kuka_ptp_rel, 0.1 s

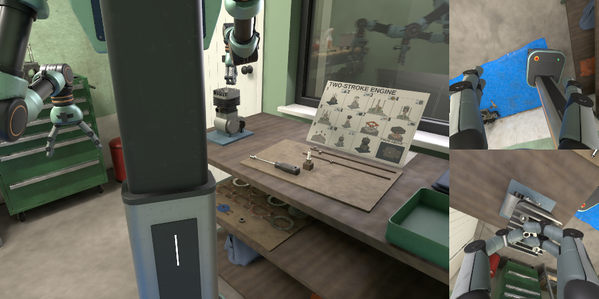R joints 45 15 60 10 -105 -155, 639 -388 259, 0 0 -100, -84 55 0, 0, tips 0 -9 129, 12 7 131, -12 6 131. L joints -29 17 132 17 -101 102, 276 257 166, -1 -1 -100, 0 -100 1, 126, tips 0 75 145, 12 -74 147, -12 -74 147. Torso joints 873. Base. Camera -727 12 540, 89 -23 -40, -26 -97 -2

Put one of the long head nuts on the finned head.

R: PTP_REL {A1 -0.02, A2 -0.12, A3 -0.15, A4 -0.11, A5 0.16, A6 0.04}
L: PTP_REL {A1 0.01, A2 0.10, A3 -0.04, A4 0.11, A5 0.04, A6 0.06}
